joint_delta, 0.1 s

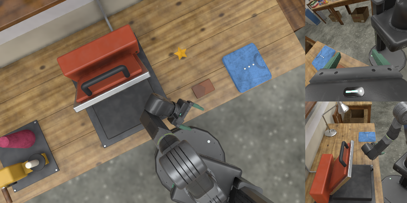R joints 34 39 106 -28 85 2, 197 -287 191, -82 -1 -57, 19 94 -29, 99. Torso joints 531. Camera 364 -219 1281, 4 -7 -100, -95 -32 -1

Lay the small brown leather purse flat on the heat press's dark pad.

R504522520426443463500
